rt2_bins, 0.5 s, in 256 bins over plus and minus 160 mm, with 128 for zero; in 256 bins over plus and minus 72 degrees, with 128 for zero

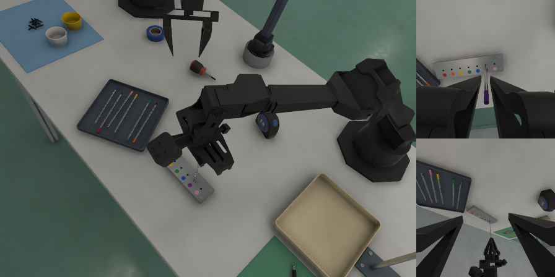R 307 -72 170, 41 40 -82, -70 71 -1, 66. L 504 145 128, 0 0 -100, 31 95 0, 13. Camera 785 295 713, -48 -25 -84, -63 77 14

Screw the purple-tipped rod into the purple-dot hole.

0 128 128 128 128 128 128 0 129 129 128 128 128 179 206
